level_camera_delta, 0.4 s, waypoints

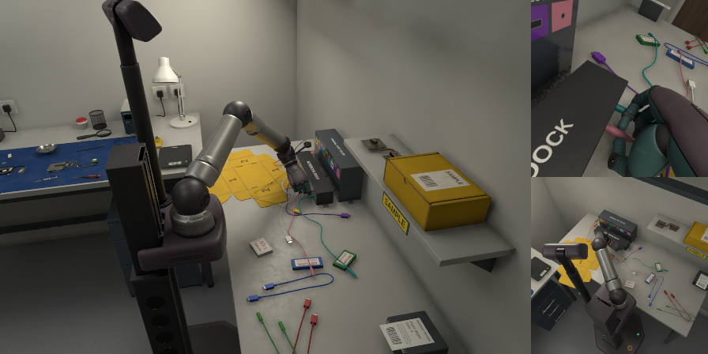R 144 948 1380, 31 95 -1, 24 -9 -97, 3, tips 16 34 105, 18 59 108, 7 45 62, -10 43 56, -22 42 51. Base. Camera 1819, -2 53 85, 100 4 0

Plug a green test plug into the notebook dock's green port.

R461465493509506499500t501500500i500501500m500499509r500498508l500498506 B500500500
